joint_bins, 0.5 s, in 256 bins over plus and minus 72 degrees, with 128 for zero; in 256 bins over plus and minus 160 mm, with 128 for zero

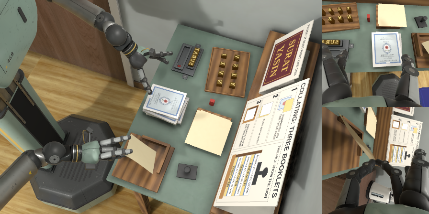R joints 27 53 -104 117 58 -24 35, 448 -136 162, 87 35 -35, 33 14 94, 0, tips 0 -8 146, 23 92 138, 0 6 148, -23 82 143. L joints -20 28 -11 124 -15 -54 125, 475 213 143, 66 -12 -74, -18 -98 0, 126, tips 0 76 145, 23 -103 129, 0 -74 147, -23 -103 129. Torso joints 907. Base. Camera 738 -511 1413, -15 42 -90, 96 27 -4

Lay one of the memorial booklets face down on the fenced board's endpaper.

127 126 125 114 117 123 144 0 128 128 128 128 128 128 128 128 128 128 128 128 139 122 112 119 152 120 114 255 128 128 128 128 128 128 128 128 128 128 128 128 129 128 128 128
